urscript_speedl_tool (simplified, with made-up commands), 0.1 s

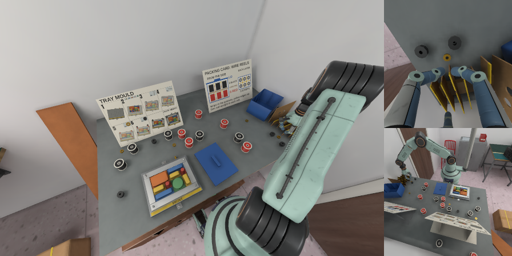R 578 629 475, 6 100 0, 37 -2 93, 79, tips 0 -15 147, 13 8 147, -97 56 127. Base. Head -25 52. Camera 1521, 0 79 62, 100 0 0

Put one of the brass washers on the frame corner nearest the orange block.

speedl(in_tool([0.002, 0.007, -0.023, 0.08, 0.12, 0.00]), a=5)
rq_move(113)
set_thumb([0.000, 0.000, 0.000])
set_index([0.000, 0.000, 0.000])
set_middle([0.000, 0.000, 0.000])
set_base([0.000, 0.000, 0.00])
set_head([0.00, 0.00])
